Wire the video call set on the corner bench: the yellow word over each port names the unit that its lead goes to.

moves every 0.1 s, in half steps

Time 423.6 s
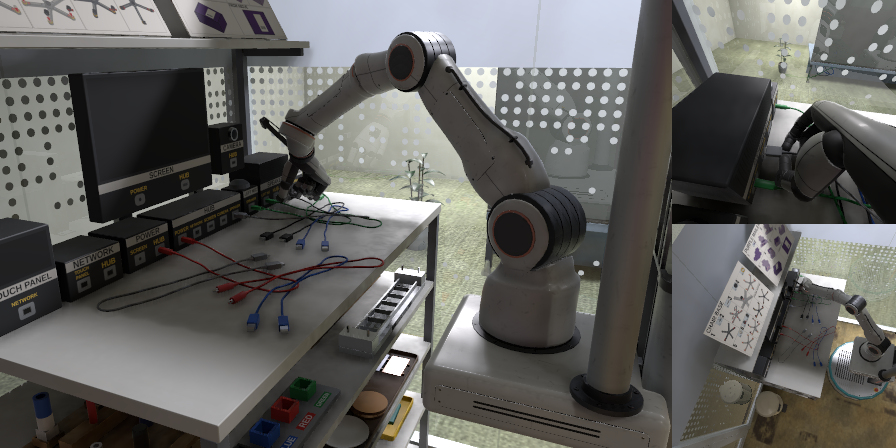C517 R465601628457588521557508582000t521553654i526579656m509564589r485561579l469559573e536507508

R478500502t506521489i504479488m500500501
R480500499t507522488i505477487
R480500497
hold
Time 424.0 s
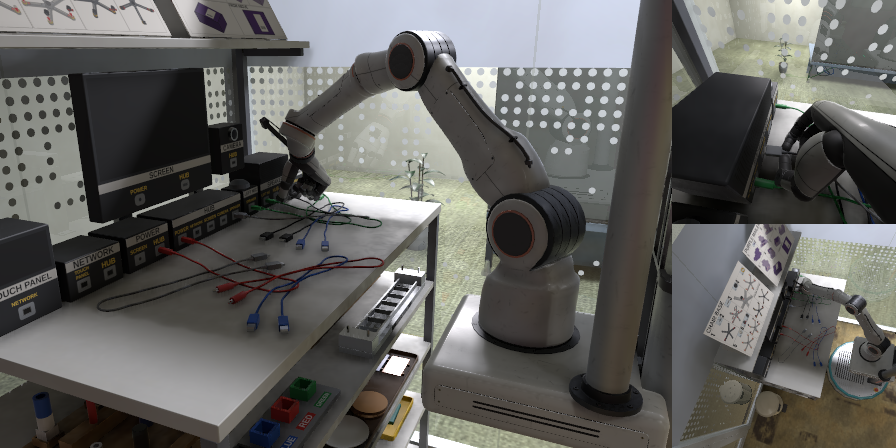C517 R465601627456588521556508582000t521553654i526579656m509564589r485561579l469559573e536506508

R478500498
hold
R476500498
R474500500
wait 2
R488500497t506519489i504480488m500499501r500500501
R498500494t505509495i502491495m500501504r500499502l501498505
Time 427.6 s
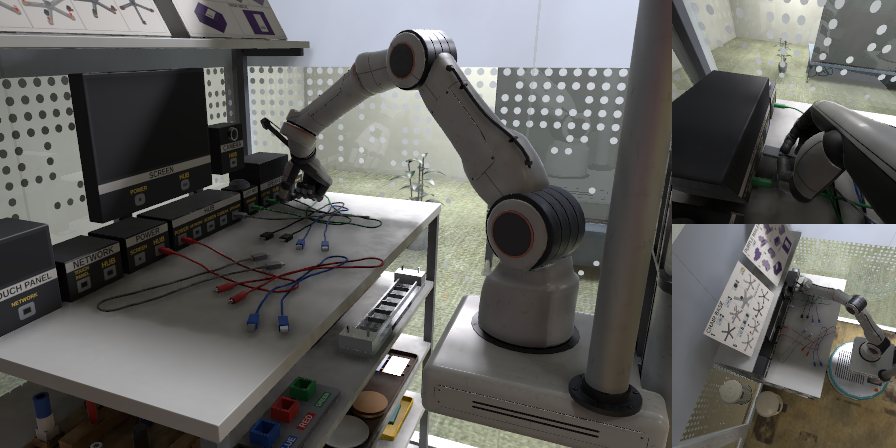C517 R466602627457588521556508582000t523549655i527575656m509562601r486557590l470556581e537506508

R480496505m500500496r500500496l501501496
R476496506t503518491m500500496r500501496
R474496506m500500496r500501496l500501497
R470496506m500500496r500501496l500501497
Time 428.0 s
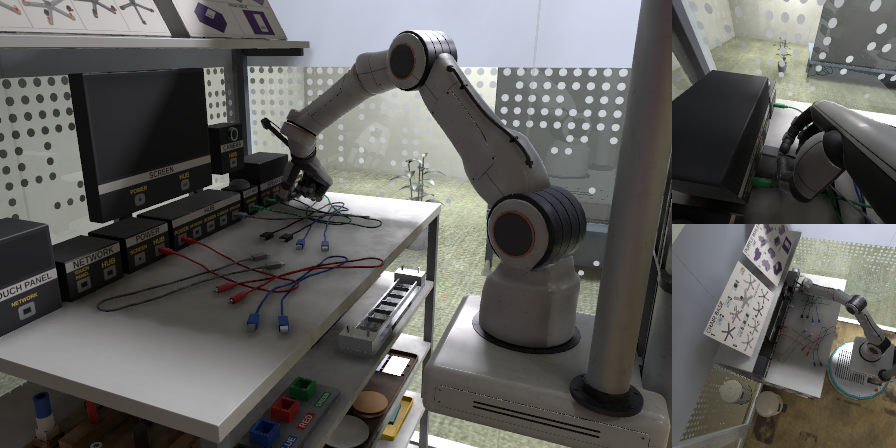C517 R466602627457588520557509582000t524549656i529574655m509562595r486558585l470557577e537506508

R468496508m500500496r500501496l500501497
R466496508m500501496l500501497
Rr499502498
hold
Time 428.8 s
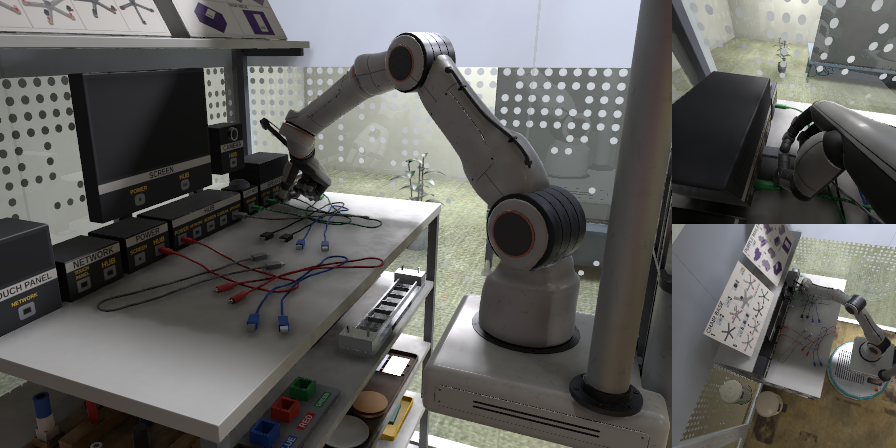C517 R466602628457588521557508582000t524554654i529574654m509564589r486560580l469560572e536507509

R498498494t501496500i498506501m500499508r500499505l501498504
R504500494t501488502i497517502m500497512r500497511l501497510
R506502494t501486503i497518502m500499506r500498507l501498506
R507500491t500485504i497513502m500498506l500499503
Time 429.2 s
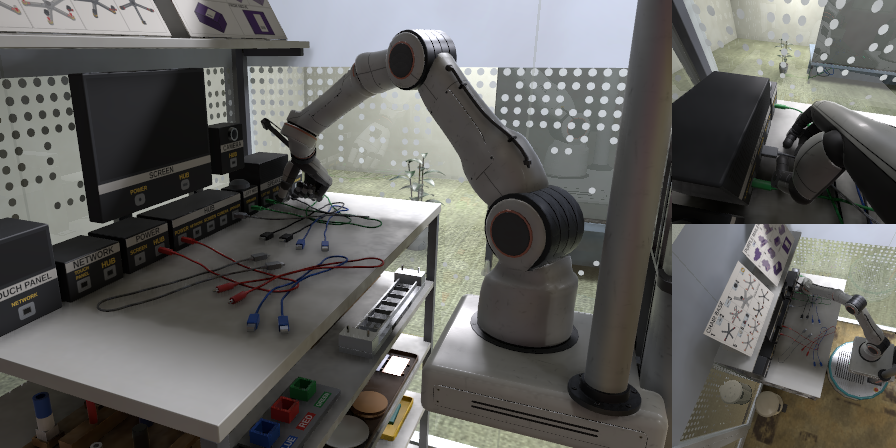C517 R466602628457588521556508583005t525549654i525589656m509561600r486558589l469556581e537506508

R511498487t499487503i499504501m500501505r500500503l500500502
R519488487t499491501
R527474488502502500500t499495499i500499500r500500503l501500502
R533464490502512500500t499499499r500500502l501500502
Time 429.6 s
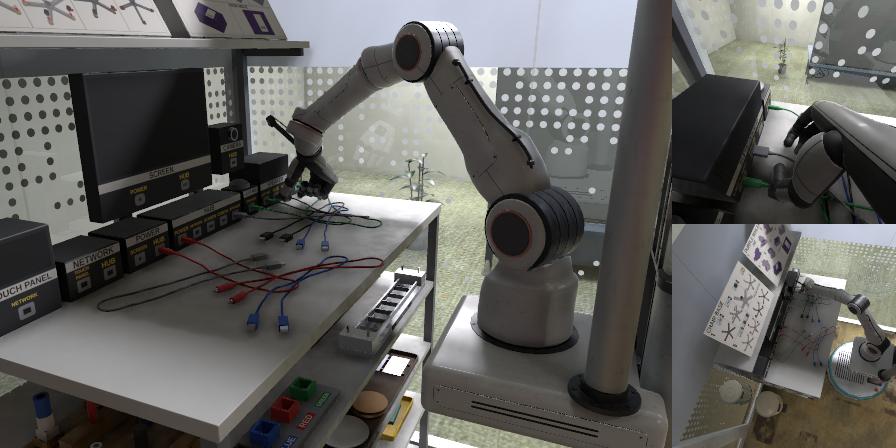C517 R471599625457588522557507582021t524535656i524593657m509562605r486557592l469556583e539502506

R536466496502522498500t500505499
R528476504504530498500l501499501
R525488510504536498500
R521496511504538498500t500502500
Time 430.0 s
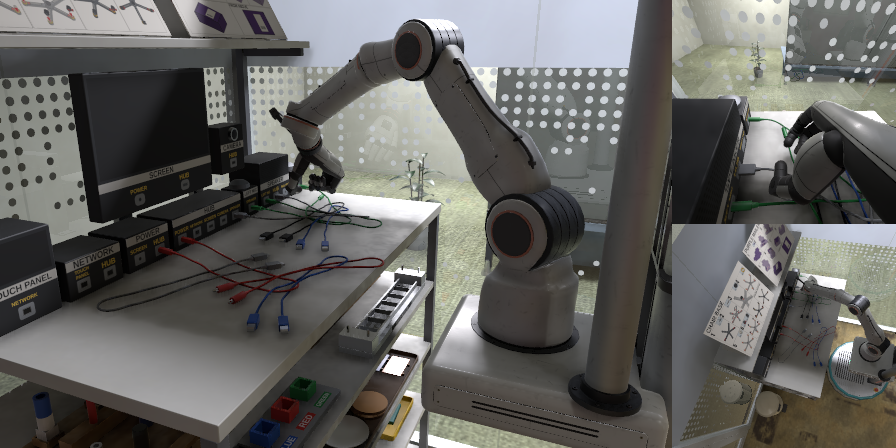C517 R478595627465587533575505566016t524540655i524592657m509562605r486557593l470555584e539502504

R519500513504538498500
R519500513504538498500
R519502515504540498500
R519502515504538498500
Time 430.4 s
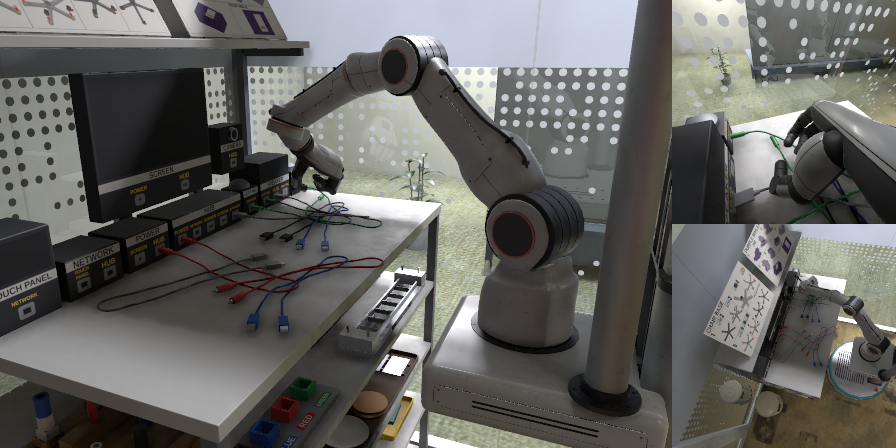C517 R483595630477587544590503543015t524541655i524592657m509562605r486557593l470555584e533508508

R519504517504538496500
R523504518502534496500
R525504520502526498500
R519502515502516500500
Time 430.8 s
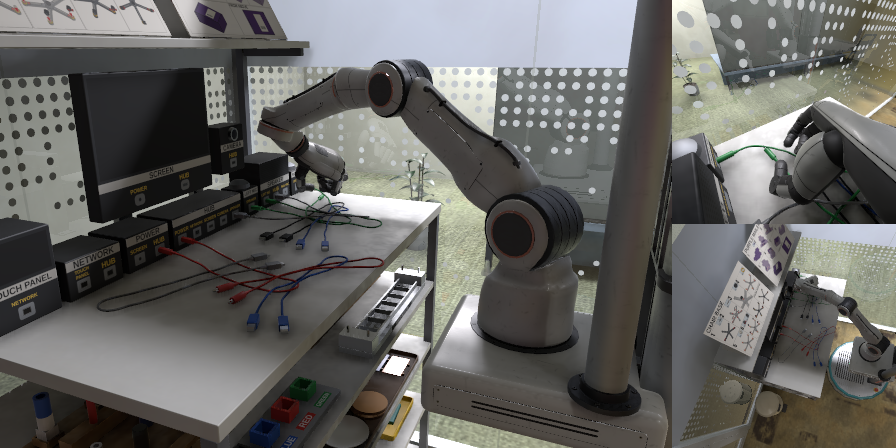C517 R488596635489587549598500522015t524541655i524592657m509562605r486557593l470555584e528518514

hold
hold
hold
R489506491500502498500t500502500i501497500
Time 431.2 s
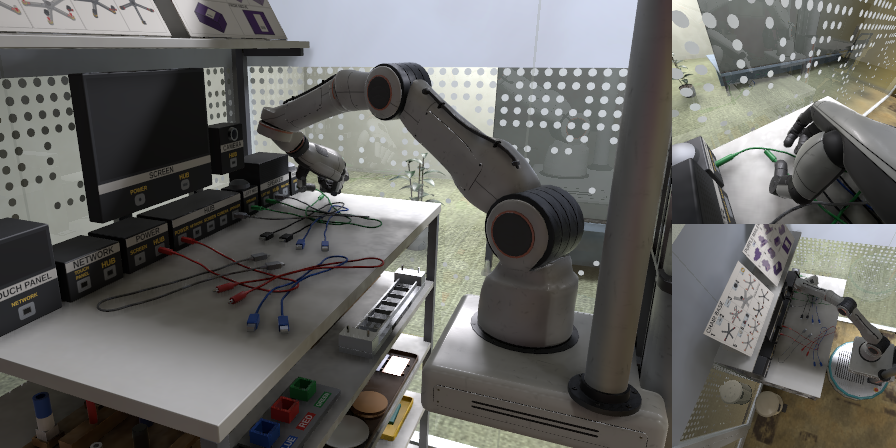C517 R488596635489587549598500520015t524541655i524592657m509562605r486557593l470555584e528520515

R481514483500506500500t500504500i501495500
R483526485500508500500
R491528493502506500500t500501499i500498499
R498528496t501505497i501494497m500500498r500500498l500501498
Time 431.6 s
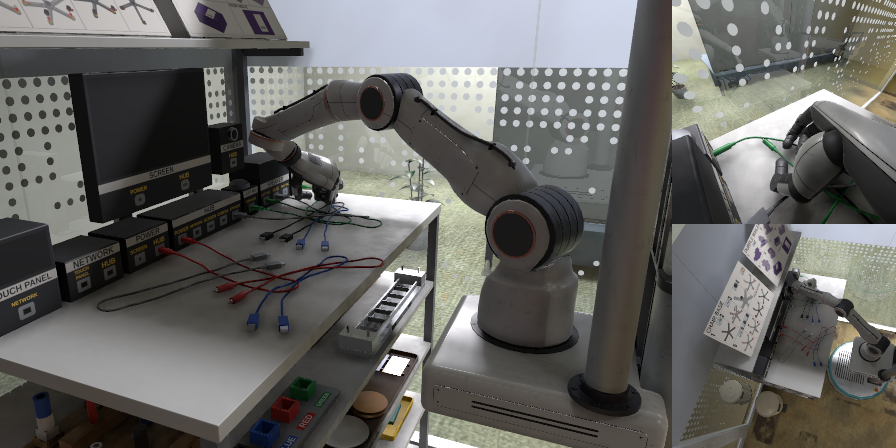C517 R485602633492587549599500516009t525545655i525588657m509562605r486557593l470555584e524524516

R500520498t500498500i500499500m500500501r500500501l500500501
R502510506t500503499i500495499m500500499r500500499l500500499
R505504514t499499501i499503501m499500502r500500501l500500501
R507498518i499503501
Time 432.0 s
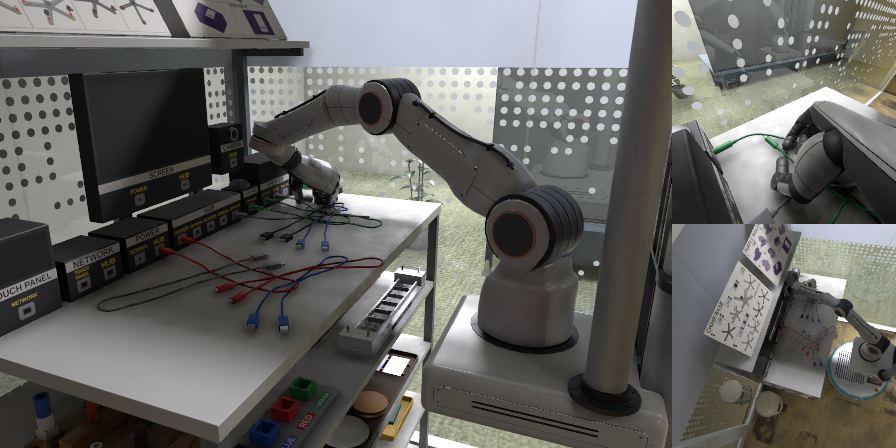C517 R485605634492586550599500516005t525547654i525584655m509562604r486557593l469556584e524527517

R509498517r500500501
R507498520500500500500i499502501r500500501
R507500520i500501500
R507500520
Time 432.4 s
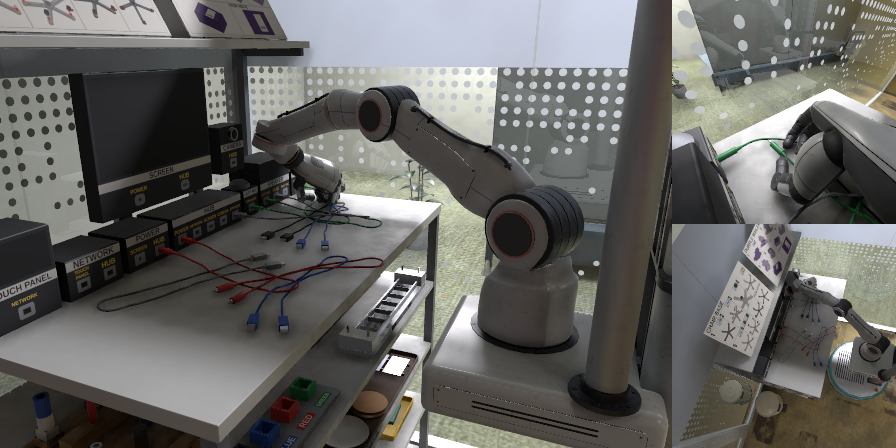C517 R487605639492587549599500516008t524546654i525588657m509562606r486557594l469556584e524530519

R507500518
R503502510
R500504504t500500501i500499500
hold
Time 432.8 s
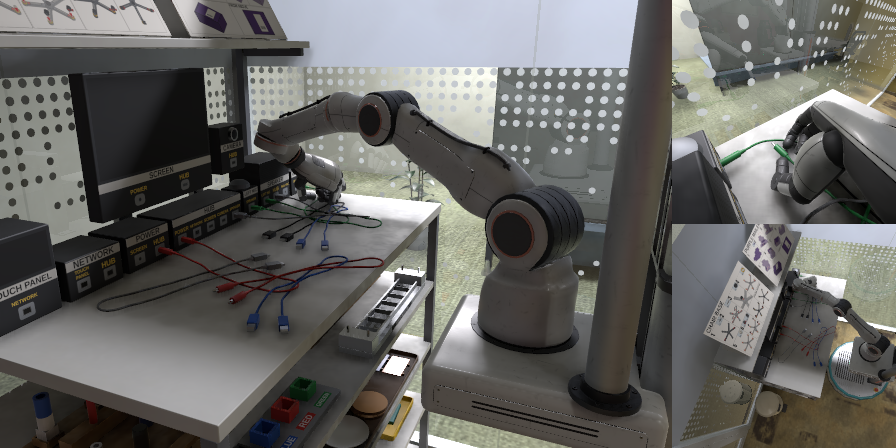C517 R487605641492587549599500516007t524546654i525588656m508562606r486557594l469556584e524533521

R502504498
hold
hold
Rt500502501i500497501
Rt500504500i500495500
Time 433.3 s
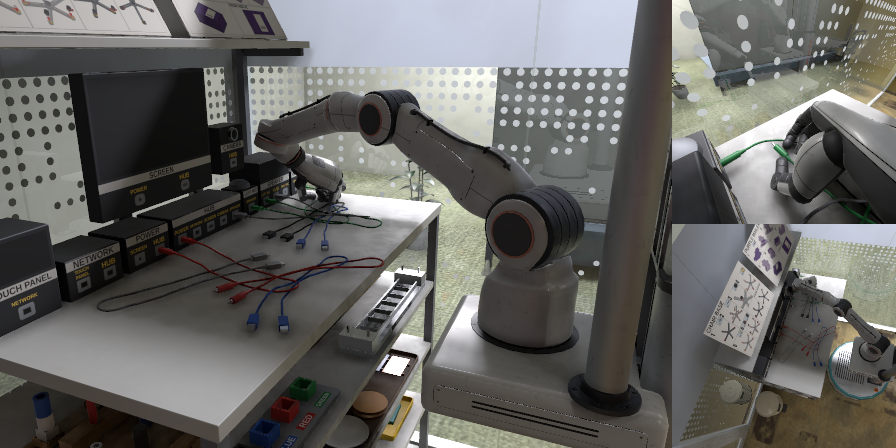C517 R487605641492586550599500516007t525546654i525587657m508562606r486557594l469556584e524532521

hold
Rt499504500i500495500
Ri500495500
hold
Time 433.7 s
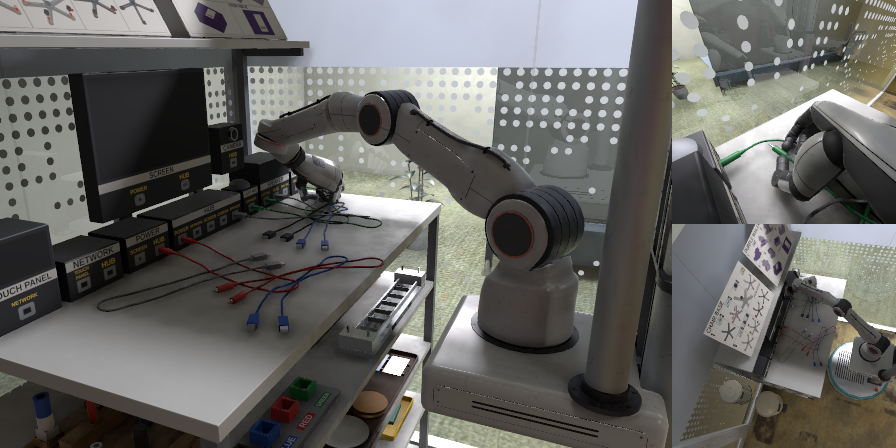C517 R487605641492586550599500516000t525551655i526582657m508561605r486557594l469556584e524532521

Rt500501499i501497499r500500499
Rt500507497i501492496m500500496r500500496l501500497
Rt501513494i503487493l501501496
Rt501514494i502486493m500500495r500500496
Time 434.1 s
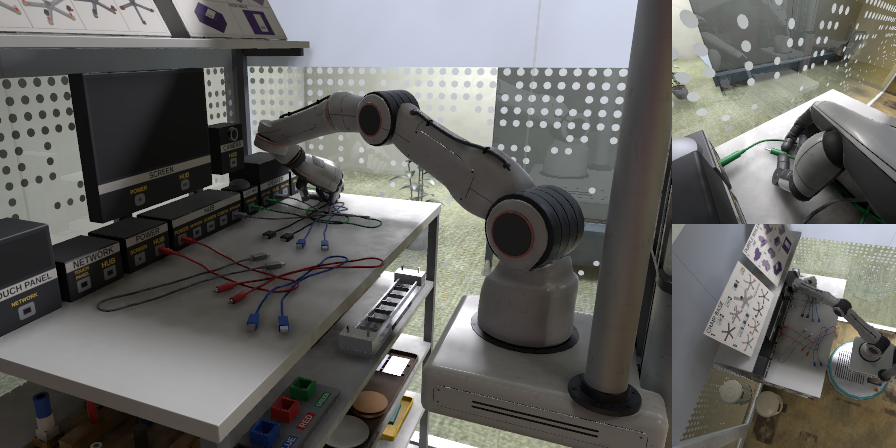C517 R487605641492586550599500516000t525553653i526579656m509561602r486557591l470556582e524532521

R500500498i502487493m500500495r500500496l501501496
R502486498r500500496
R502468498498498500500t502514494m500500496r500501496l501501497
R500458498494486502500t501512495i502488494m500500496r500501496l500501497
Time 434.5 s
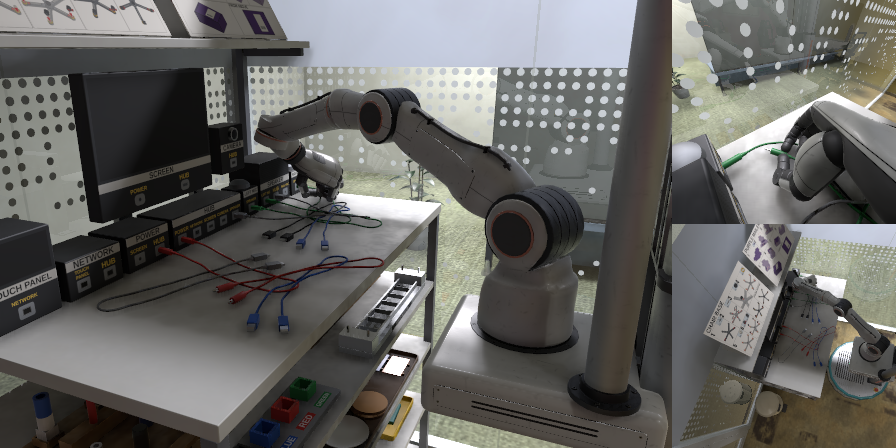C517 R487601641491587548598500518000t524553654i526578656m509561596r486558586l470558577e524531520

R500464498490472503500t501508497i501492496m500500496r500501496l500501497
R500472498488466501500t501506497i501493497m500500496r499501496l500501497
R498476496486464501500t501508497i501492496m500501496r499501497l500501497
R492478497488462503500t502509496i502490495r499501497
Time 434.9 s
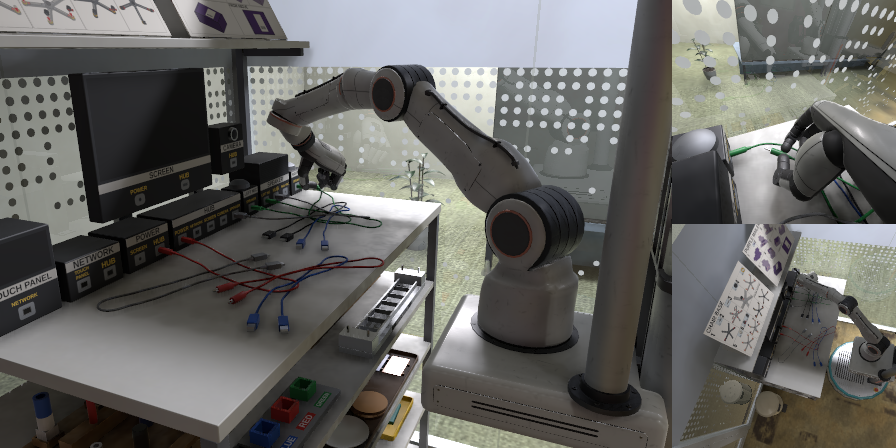C517 R486596641479591536591504542000t524553654i526578657m509562591r486559581l469559573e530521518

R492482497490462503500t501511495i502489494m500502498r500502498
R489486493492462503500t502513494i503488493l500500499
R487490493492462503500t502514493i503487492r500502499
R487492493494462504500
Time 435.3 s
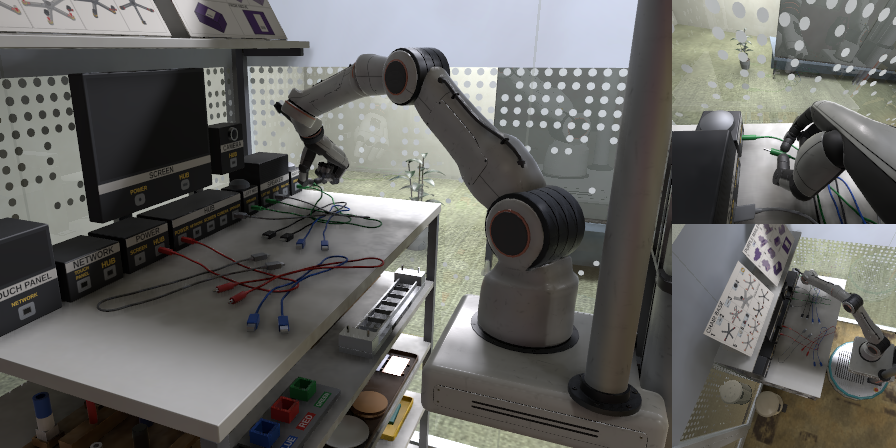C517 R482594639470593523575508565000t524553654i527578657m509564589r486561579l469559572e536513515

R488496495496462506500
R486496495499462508500
R486500495501462510500
R486504495501462512500
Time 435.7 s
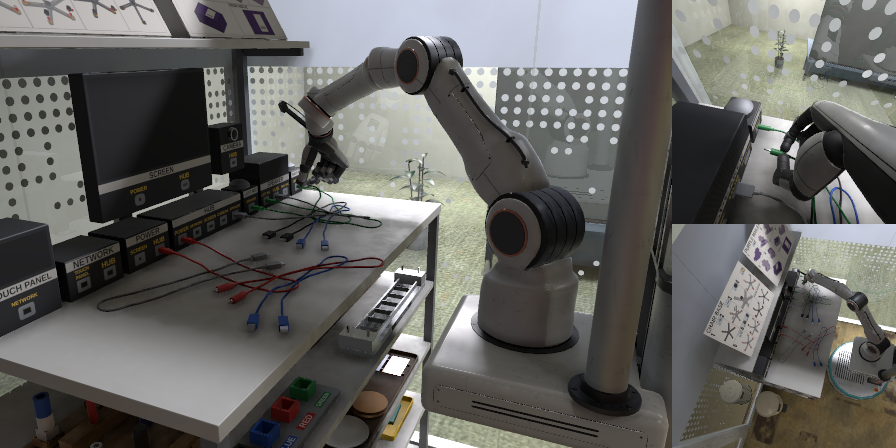C517 R479594638461591513556512582000t524553654i527578657m509564589r486561579l469559572e541508514

R488508497499464514500
R486510499499466516500
R486514501501468516500
R484518503501476512500
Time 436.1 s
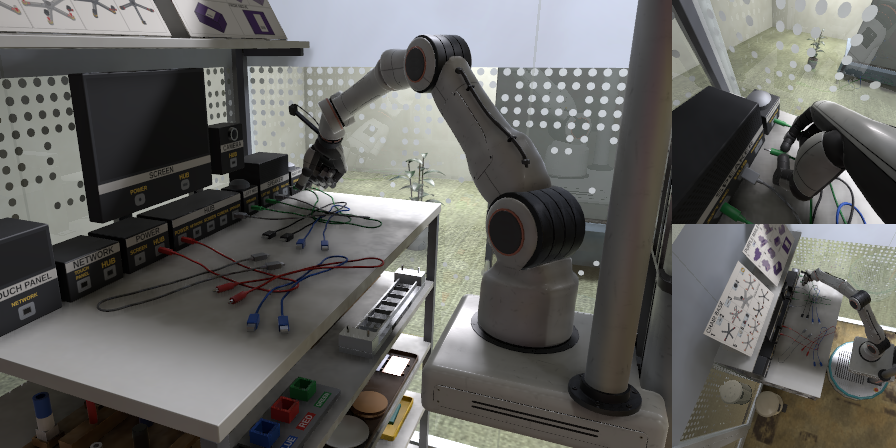C517 R474597638450587501530517594000t524553654i527578657m509564589r486561579l469559572e545508516

R484522505501486508500
R488516501
R498504498500498502500
Rt502512494i501488493m500500499
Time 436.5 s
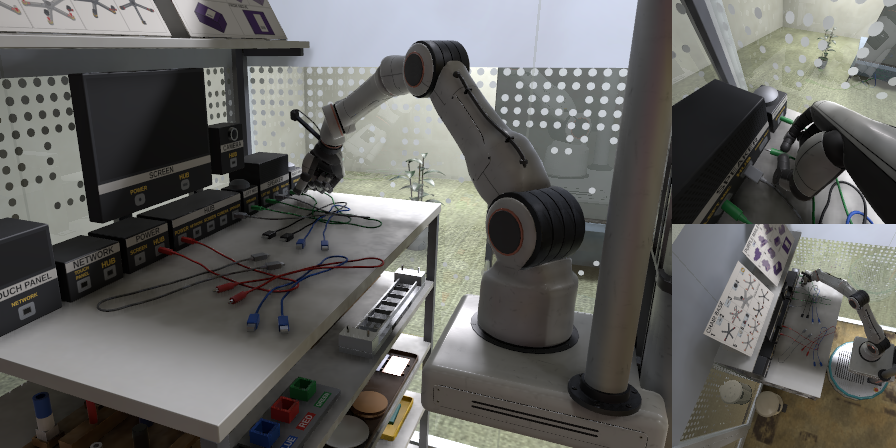C517 R472600638448585498525517595000t524553654i527578657m509564589r486561579l469559572e545510518

Rt501508496i500492495
Rt501506497i500494497
R500500498500502500500
R498500498498512494500
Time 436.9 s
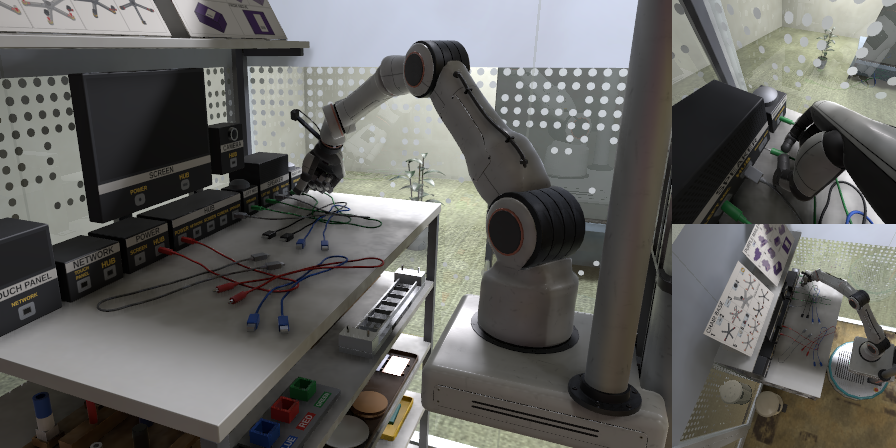C517 R472600638448586499527518595000t524553654i526578657m509564588r486561579l469559572e545510518

R498498498495520490500
R496498498495524486500i501493496
R498498500495522488500t502508496i502492495
R494498500497512492500t502510496i502491495
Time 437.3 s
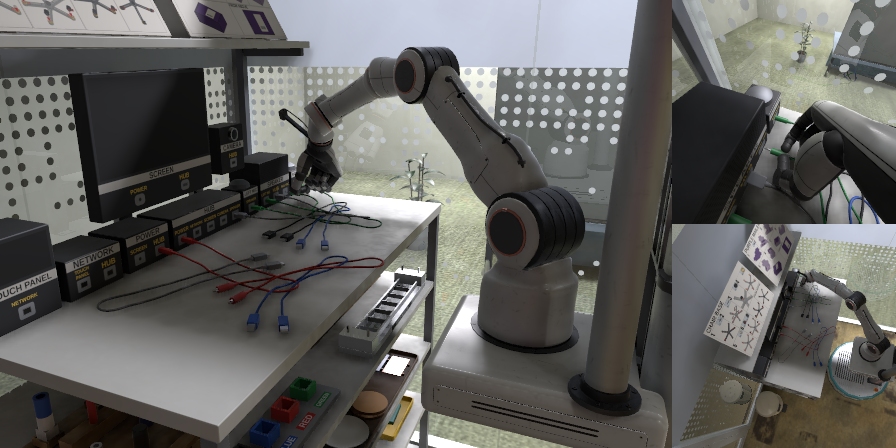C517 R472601639455589502541519589000t524553654i526578657m509564588r486561579l469559572e541513518

R492498503t502511495i502489494
R490498503t502510496i502491495
R488498503t501506497i501494497
hold
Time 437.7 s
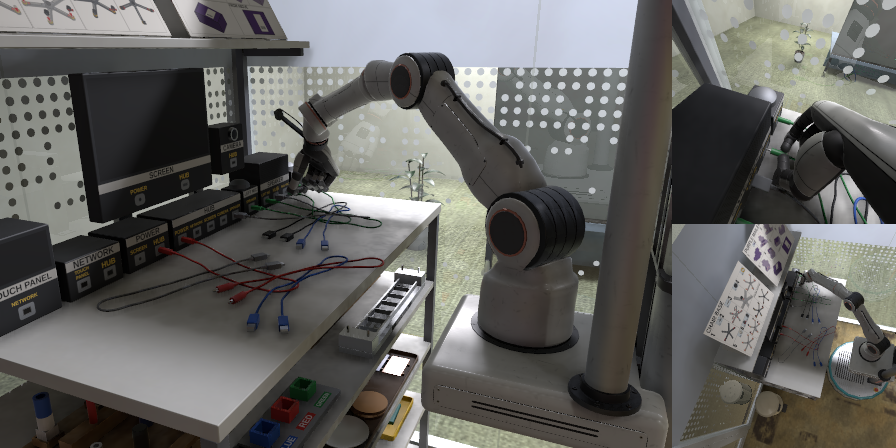C517 R470601640456590503543518588000t524553654i526578657m509564588r486561579l469559572e539515519

hold
Rt502508496i502492495
Rt502510496i502491495
Rt502511495i502489494
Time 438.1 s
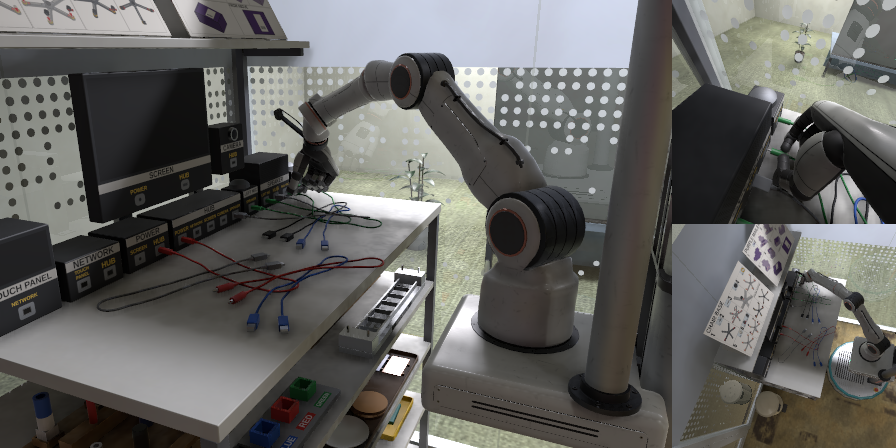C517 R470601640456590503543518588000t524553654i527578657m509564588r486561579l469559572e539515519

R494498498500504500500t503519490i503482489m500500502r500500501l501500501
R488496499500508500500t505527484i505475483
R486498499502510506500i505474482m500500501
R488502499507510516500t505528484i505473482r499501499
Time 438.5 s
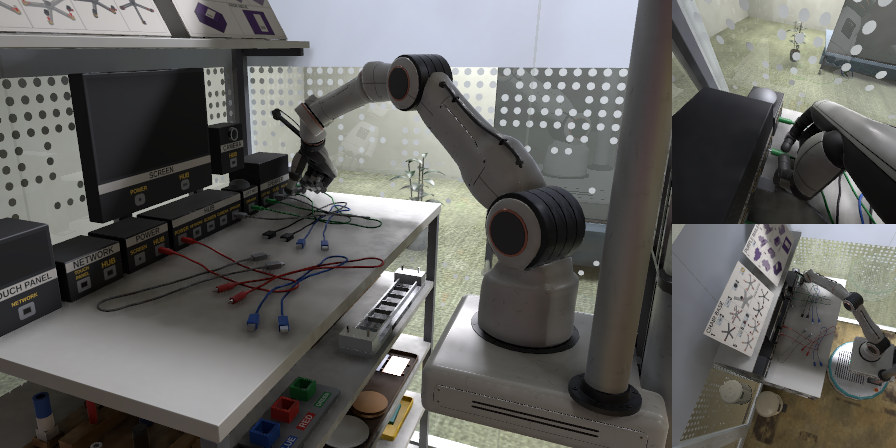C517 R469601640454588506548519586000t523554654i526578657m509564590r486561580l469559573e538516519

R488500501505506510500m500500499l500500499
R488494503497502492500
R486492503495502484500
R486492503495500486500
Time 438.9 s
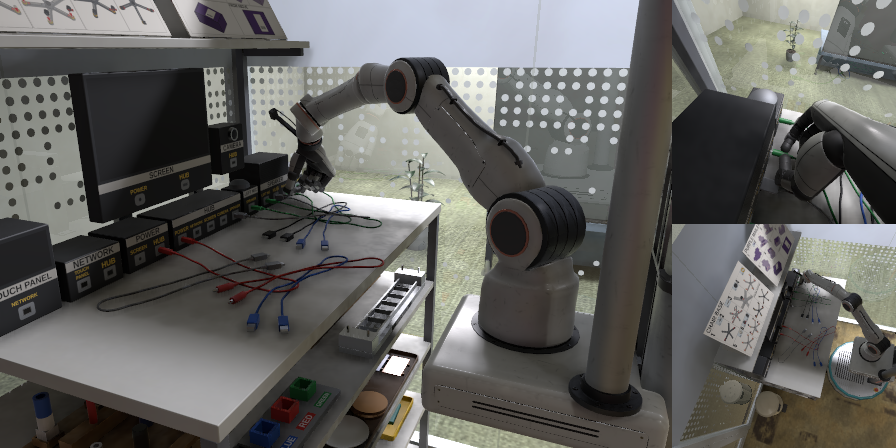C517 R468600641456590507550518584000t521554654i526578657m509564589r485561579l468559572e537517520

R488494501498500494500
R490498501502500502500
R490500501502500506500
hold
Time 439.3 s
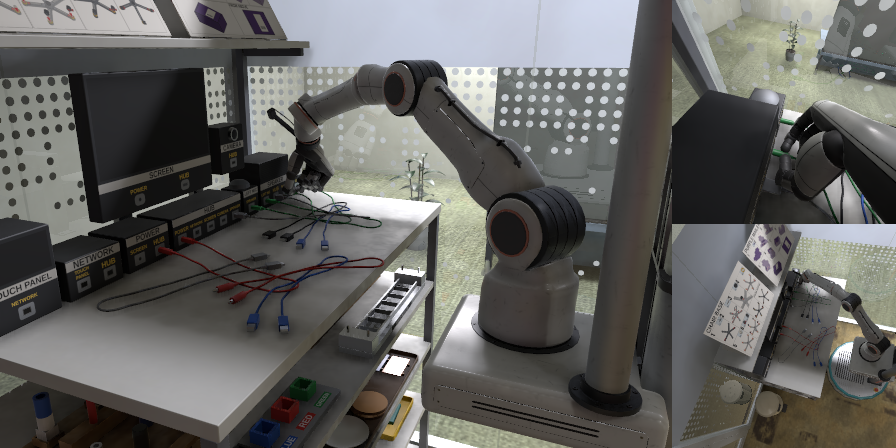C517 R467600641457590506551518584000t521554654i526578657m509564589r485561579l468559572e536519520

hold
R490498501t509528484i506473481
R490498503
R490496503
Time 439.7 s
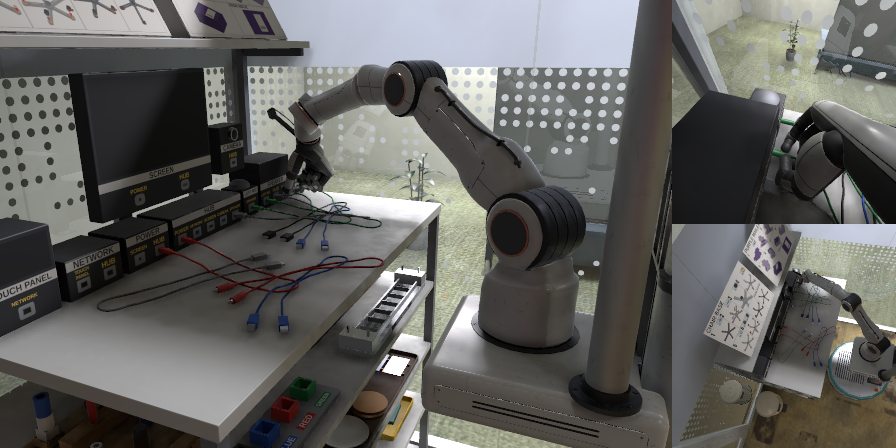C517 R467600641456590506550519584000t521554654i526578657m509564589r485561579l468559572e536519520

R492496503
R492498503
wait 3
Rt510528484
hold
hold
R496498498t506515493i503485492
R500498496t499500500i500499500
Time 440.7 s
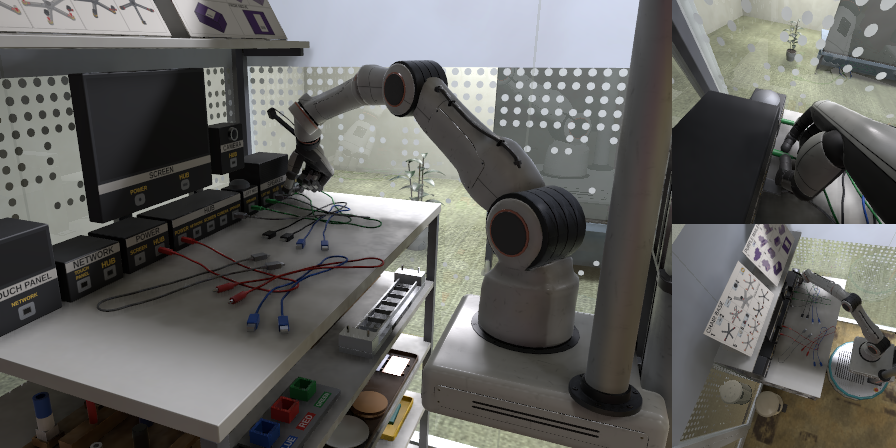C517 R467600641456590506550518584000t521554654i526578657m509564589r485561579l468559572e536519520

Rt500499500i500501500
R502496496t500498500i500502500
R508484493t500498500i500502500
R519468489500498500500t500497500i499503500
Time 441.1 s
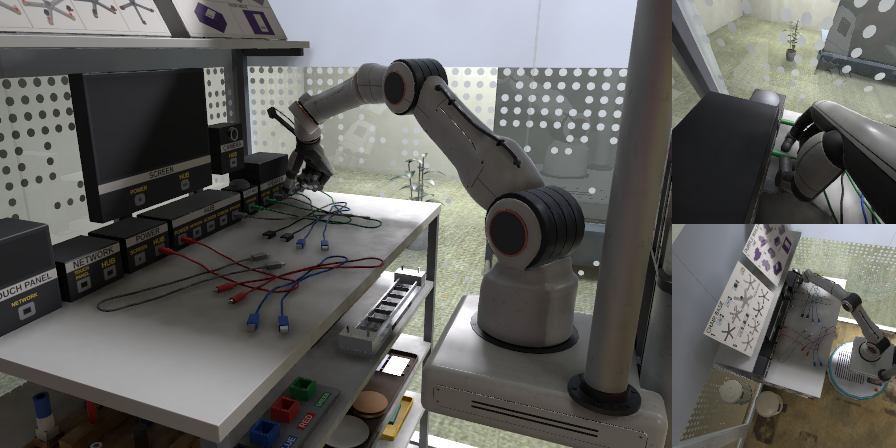C517 R467599641456590506550518584000t521552654i526581658m509564589r485561579l468559572e536517520

R538456473502492500500t502492500i499509499m500499506r500497504l501498504
R551458454502486500500t503491500i499510499m500499508r500498504
R535466425502478498500t503494500i499507499m500500508r500497509l501497508
R507476405502470498500m500500508r500500506l500499505
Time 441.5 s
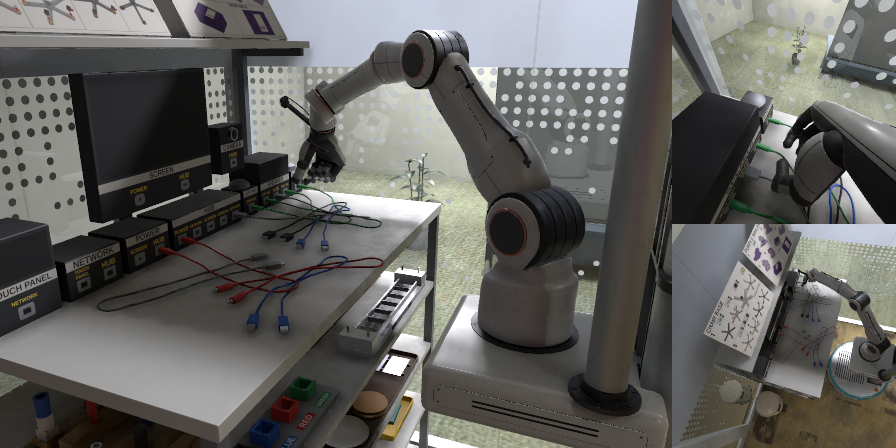C517 R475591631456590504542517589012t523543654i525591657m509563597r485559585l469557577e544504511

R491486394504466498500m500499508r500499504l501499503
R491494398504464498500m500500503r500500503l501500502
R489498401502462498500i500499500m500500503r500500503l501500502
R492498408502462500500r500500503l501500502
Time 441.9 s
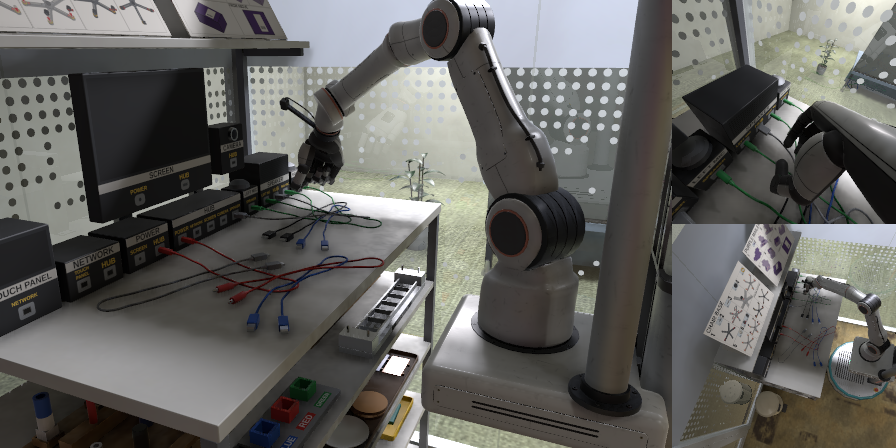C517 R473590612458590497520513597013t524543654i524591656m509562603r486558590l469556581e551492497

R492498410502462500500r500500503l501500503
R492498412502462500500m500500501r500499502
R490496414502462502500r500499502
R490496416502462502500
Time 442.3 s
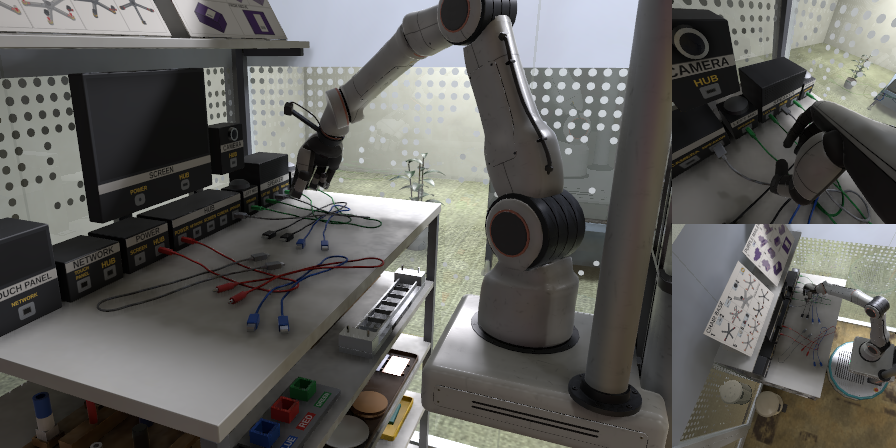C517 R471590590461591487490509599012t524543654i524591656m509562605r486557593l470556584e556486488

R490498416502462502500
R490498416502462502500
R490498414502462502500
R490498412502462502500
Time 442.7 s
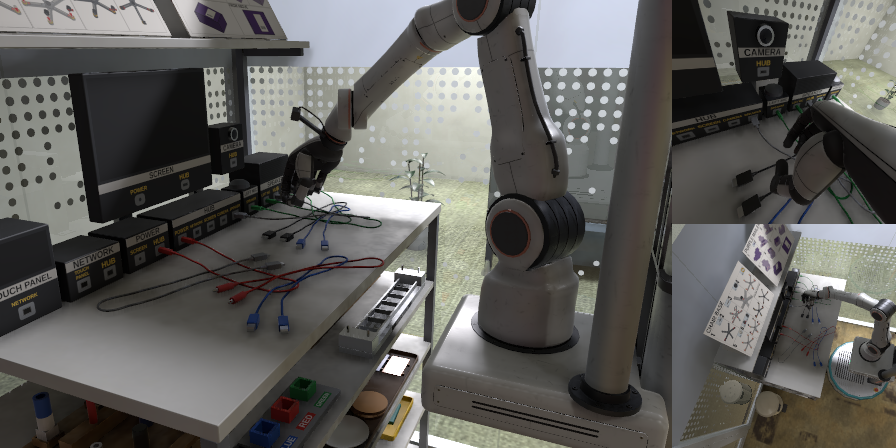C517 R469590572465592480463506593012t524543654i524591656m509562605r486557594l470556584e561483480

R488498409500462504500
R488498407500462504500
R487498401500462504500
R487502397500462504500
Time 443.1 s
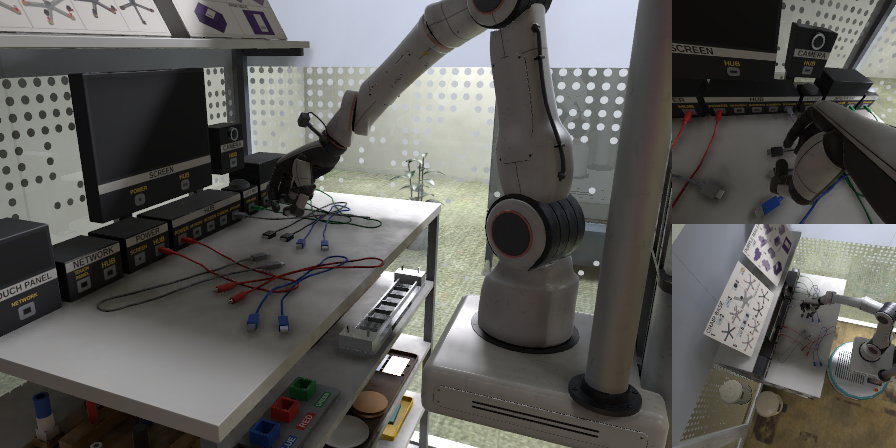C517 R467590554469592474442503581012t524543654i524591656m509562605r486557594l470556584e565481473

R487512401500464504500
R488520409500470504500
R491526426498478502500
R492524446498486502500
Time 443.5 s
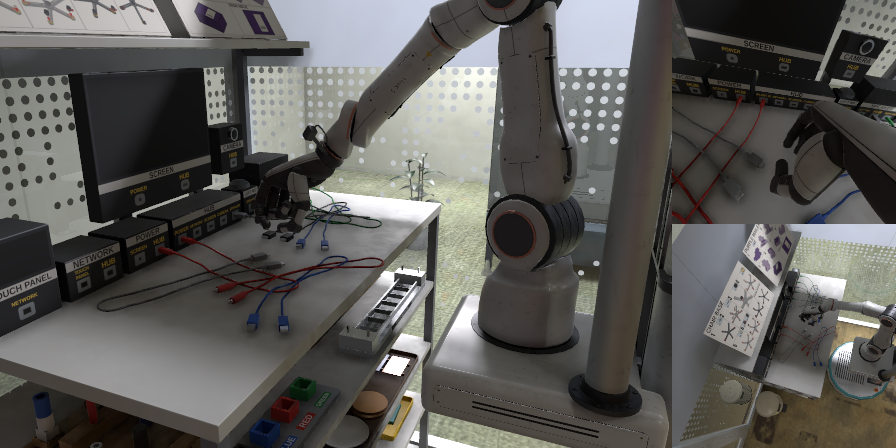C517 R465594532475592470424500564012t524543654i524591656m509562605r486557594l470556584e567480469

R496514472
hold
hold
hold
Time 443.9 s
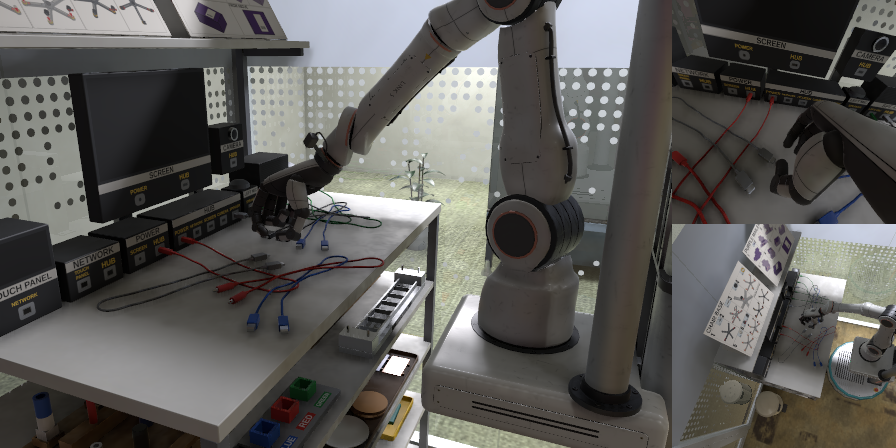C517 R464596528475591468422500562012t524543654i524591656m509562605r486557594l470556584e566480469

hold
R500498500500498500500
R493502492
R485506481
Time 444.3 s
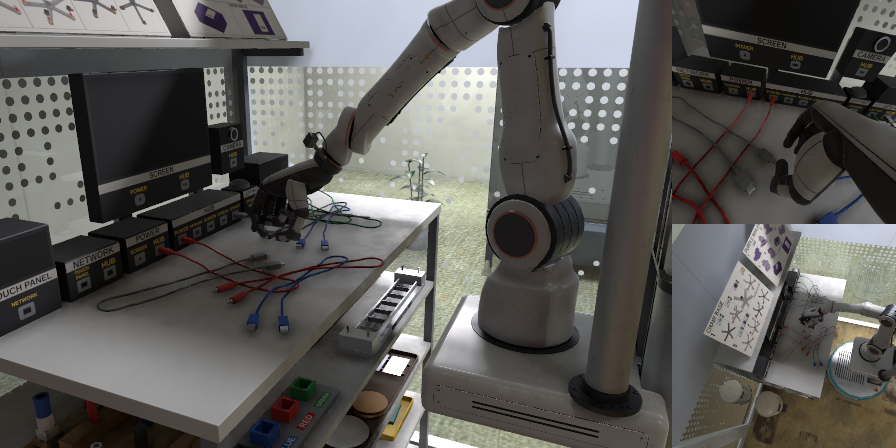C517 R464596528475591468421500562012t524543654i524591656m509562605r486557594l470556584e566480469

R478512471
R476516468
R480524471
R489530483
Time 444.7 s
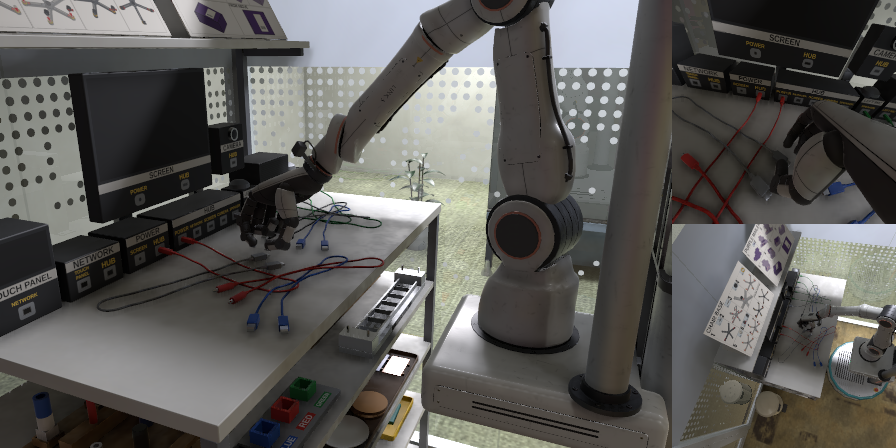C517 R459599522475591468421500562012t524543654i524591656m509562605r486557594l470556584e564481470

R496530494
R500522500500502502500
R502514500
hold
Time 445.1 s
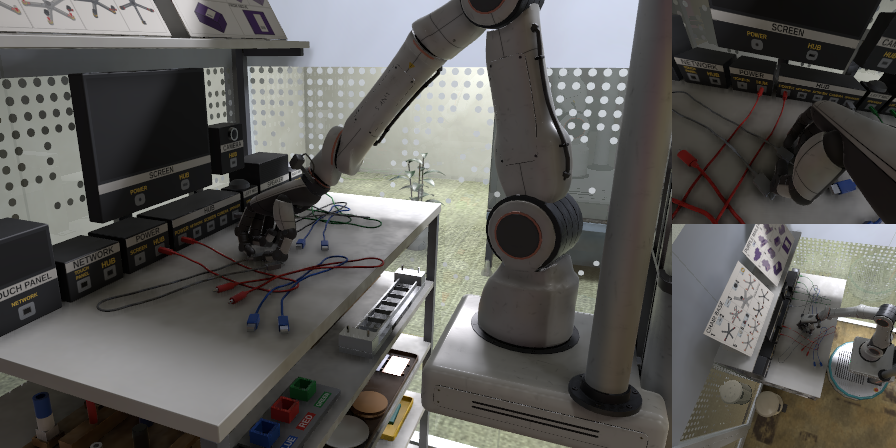C517 R458605521474591468422500562012t524543654i525590656m509562605r486557594l470556584e561481472

hold
Rt500502501i500498501
R502504498500500500500t500504501i500496501
hold
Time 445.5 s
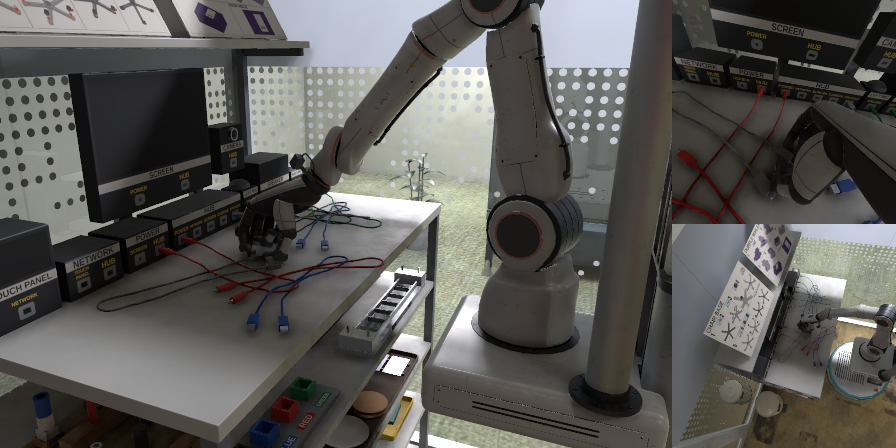C517 R458605521475591468422500562010t525544655i525589656m509562605r486557594l470556584e561481472

Rt500504500i501495500
Ri501495500
hold
Rt500500499i500499499r500500499
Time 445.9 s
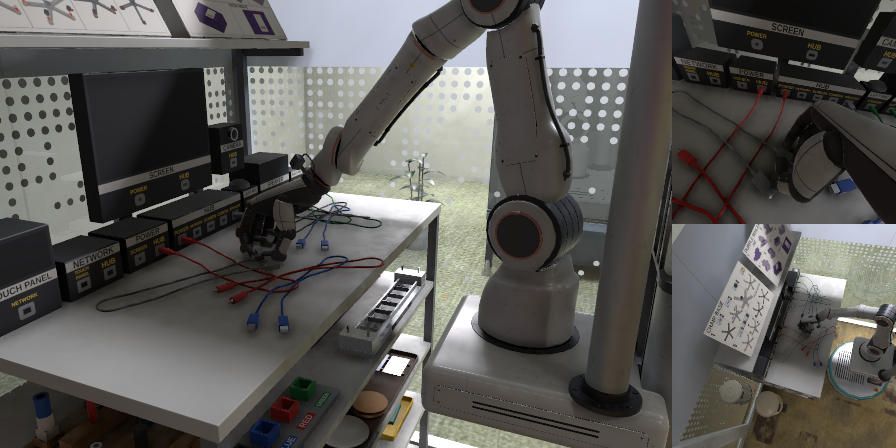C517 R458605521475591468422500562005t525547654i526584656m509562605r486557594l470556584e561481472

Rt500505497i500495497m500500496r500500496l500500497
Rt501510496i502490495l501500496
Rt501511496i502490495m500500495r500500496l501501496
R502500500t501512496i502489495m500500495r500500496l501501496
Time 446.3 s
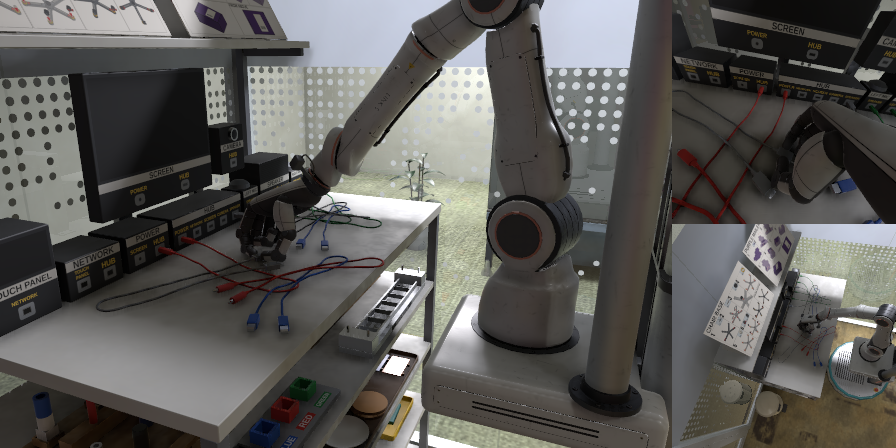C517 R458605521475591468422500562003t525548653i526583655m509562601r486557590l470556581e561481472

R500488500500498500500r500500496
R500474500500492500500m500500496r500501496l500501497
R500474500500480500500t501509497i501490496m500500496r500501496l500501497
R500486502500468500500t501505499i501494498m500500496r500501496l500501497
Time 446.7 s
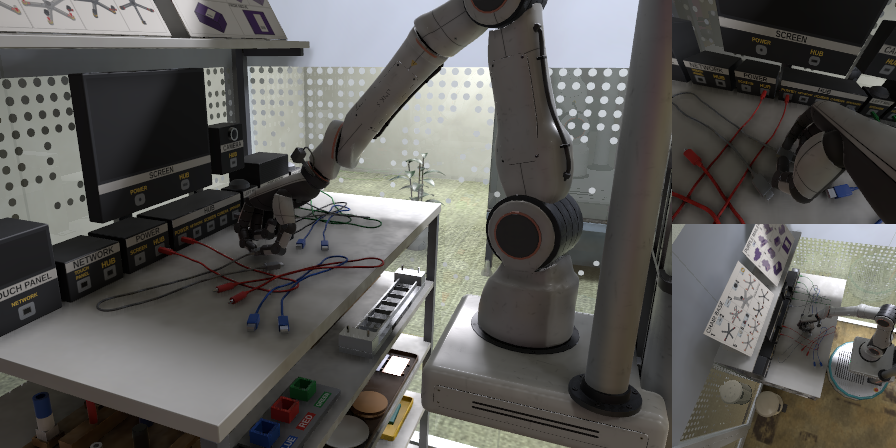C517 R458602521476591467419500559002t524549653i526583656m509562596r486557585l470557577e562481472

R498494502498462500500t501504499i501495498m500500496r500501496l500501497
R498492502498462500500t501506498i501493497m500501496l500501497
R498492500498462500500t502508497i502492496r500502498
R500492502498462500500t502509496i502491495m500502498r499502498
